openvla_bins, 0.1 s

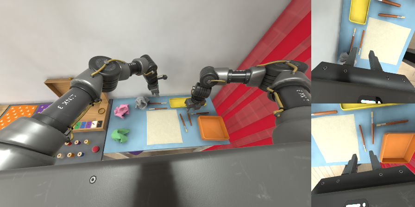R 241 44 715, 0 54 84, 98 -17 11, 36. L 17 -71 784, 26 51 82, 6 84 -54, 36. Base. Head -5 57. Camera 848, 0 -54 -84

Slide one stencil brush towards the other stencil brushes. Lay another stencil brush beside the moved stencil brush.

128 133 135 128 128 128 83 128 133 135 128 128 128 83 128 128 128 128 128
